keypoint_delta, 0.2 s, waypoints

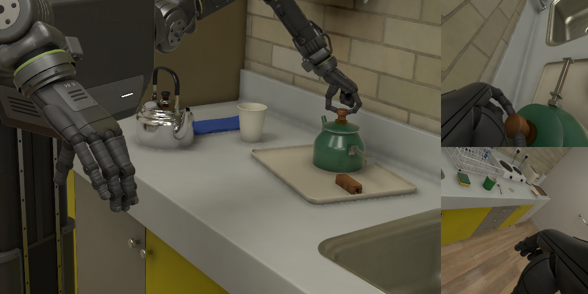R -127 289 726, 0 100 0, 84 0 -54, 81, tips 13 -10 103, 18 89 104, 3 90 105, -11 90 102, -24 88 86. L 329 484 1774, 1 100 0, -97 1 26, 14, tips 14 -21 90, 16 -58 91, 6 -38 53, -9 -35 47, -18 -35 43. Base. Camera 626, 1 31 95, 100 -4 0

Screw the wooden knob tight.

R500500501500499499500499499 L500505500515499503480499496t502489496i501512495m500500500r500500500l501501501
